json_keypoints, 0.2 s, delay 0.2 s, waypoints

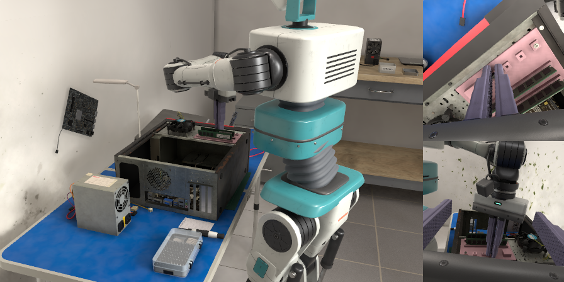R 450 -224 353, -24 97 0, 97 24 0, 128. L 438 -89 188, 0 0 -100, -99 12 0, 6. Base. Camera -555 1032 739, 63 -68 -38, -73 -68 1
{"right": {"points": [478.4, -340.5, 353.4, 378.2, -241.3, 353.5, 522.0, -206.4, 353.5]}, "left": {"points": [438.5, -89.3, 307.7, 425.7, -87.6, 187.7, 451.1, -90.6, 187.7]}, "base": [0.0, 0.0, 0.000]}

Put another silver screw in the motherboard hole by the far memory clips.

{"right": {"points": [478.4, -340.2, 353.4, 378.2, -241.0, 353.5, 522.0, -206.1, 353.5]}, "left": {"points": [439.0, -88.8, 319.0, 426.5, -87.5, 199.0, 451.2, -90.1, 199.0]}, "base": [-0.1, 0.0, 0.000]}
